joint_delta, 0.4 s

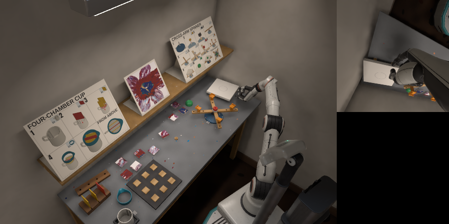R joints 47 44 55 18 79 96, 747 -469 914, 97 14 -21, -23 14 -96, 0, tips 29 84 162, 30 129 178, 8 49 108, -13 47 96, -28 49 86. Torso joints 313. Base. Camera -273 838 2202, 60 -39 -70, -55 -84 0

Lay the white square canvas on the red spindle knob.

R497518478500500547500t499501499i500500500m500500500r500500499l500500500 B500500500
